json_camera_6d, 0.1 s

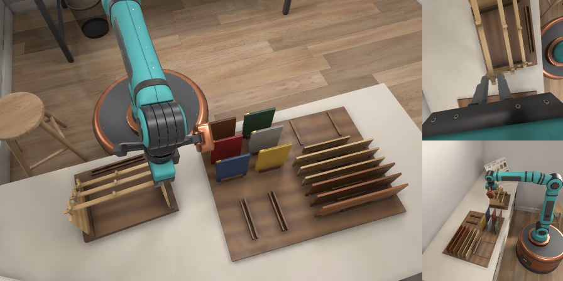R -137 94 800, -18 56 81, -33 -81 48, 20. Base. Camera 930, -1 -50 -86
{"arm": {"position": [-0.137, 0.094, 0.800], "rotation": [-0.925, 0.182, -0.333, -0.333, -0.812, 0.480], "gripper": 0.020}, "base": [0.000, 0.000, 0.000]}

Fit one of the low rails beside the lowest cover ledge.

{"arm": {"position": [-0.114, 0.070, 0.772], "rotation": [-0.926, 0.185, -0.329, -0.333, -0.812, 0.480], "gripper": 0.020}, "base": [0.000, 0.000, 0.000]}
